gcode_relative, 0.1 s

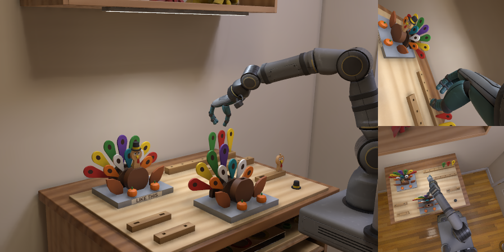R 550 146 1121, 20 -23 -95, 93 34 11, 23, tips 13 22 104, 18 57 105, 4 57 105. Base. Camera -522 1209 1464, 74 -63 -23, -65 -76 2

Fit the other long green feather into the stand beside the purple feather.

G91 G1 X23.1 Y-15.6 Z-5.7 A-1.5 B0.0 C-0.4 S23.1
